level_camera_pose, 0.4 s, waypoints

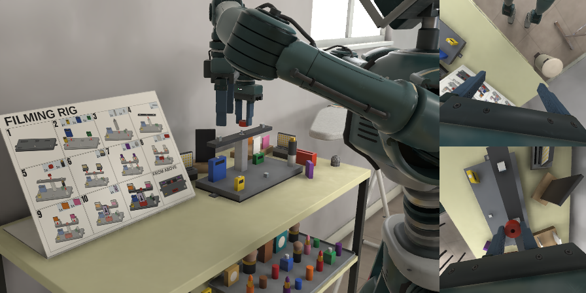R 83 341 1424, 0 100 0, -74 0 68, 32. L 14 211 946, 0 100 0, -14 0 -99, 110. Base. Camera 534, 0 29 96, 100 -1 0
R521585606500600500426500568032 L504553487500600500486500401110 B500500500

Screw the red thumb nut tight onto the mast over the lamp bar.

R519587608500600500424500565024
